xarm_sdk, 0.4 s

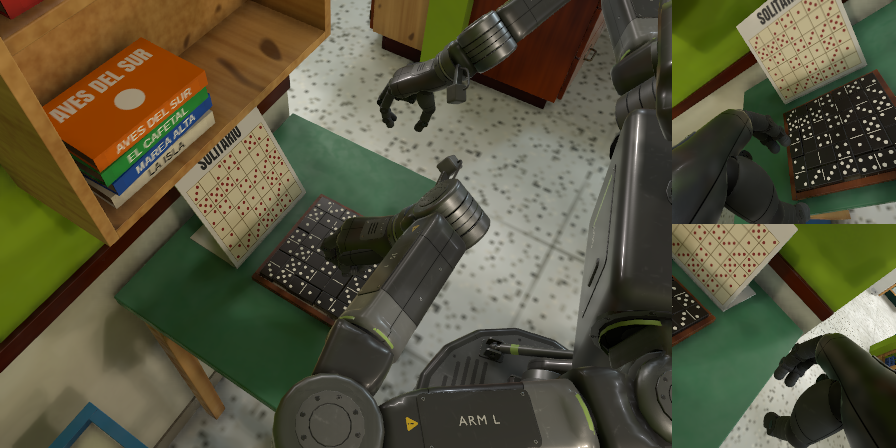R 427 -263 131, 0 0 -100, 100 -1 0, 36, tips 15 22 125, 24 72 125, 7 72 125, -10 40 66, -21 39 60. L 405 52 136, 1 0 -100, -100 -2 -1, 64, tips 15 -7 124, 24 -86 125, 7 -86 125, -10 -40 65, -21 -39 58. Base. Camera 301 473 877, 19 -53 -83, -94 -34 0
right.set_servo_cartesian([427.2, -262.7, 130.7, 179.9, -0.3, 89.5])
right.set_gripper_position(317)
right.move_thumb(14.7, 21.6, 124.5)
right.move_index(24.1, 72.3, 125.2)
right.move_middle(6.8, 72.5, 125.2)
right.move_ring(-9.9, 40.1, 66.0)
right.move_little(-21.5, 38.9, 59.7)
left.set_servo_cartesian([404.6, 52.3, 135.6, -179.6, -0.2, -88.9])
left.set_gripper_position(569)
left.move_thumb(14.6, -6.9, 124.4)
left.move_index(24.2, -86.1, 125.3)
left.move_middle(6.6, -86.3, 125.3)
left.move_ring(-9.8, -39.9, 65.3)
left.move_little(-21.3, -39.0, 58.2)
base.move(0.0, 0.0, 0.0)

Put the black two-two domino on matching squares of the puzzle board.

right.set_servo_cartesian([427.3, -262.2, 130.6, 179.9, -0.2, 89.5])
right.set_gripper_position(321)
right.move_thumb(14.6, 21.2, 124.5)
right.move_ring(-10.0, 40.1, 65.9)
right.move_little(-21.2, 39.4, 59.3)
left.set_servo_cartesian([403.2, 52.0, 139.6, -179.8, 0.2, -88.3])
left.set_gripper_position(572)
left.move_thumb(14.6, -6.4, 124.4)
left.move_index(24.2, -86.3, 125.3)
left.move_middle(6.6, -86.5, 125.3)
left.move_ring(-10.0, -39.7, 65.4)
left.move_little(-21.6, -39.0, 59.1)
base.move(0.1, 0.1, 0.0)
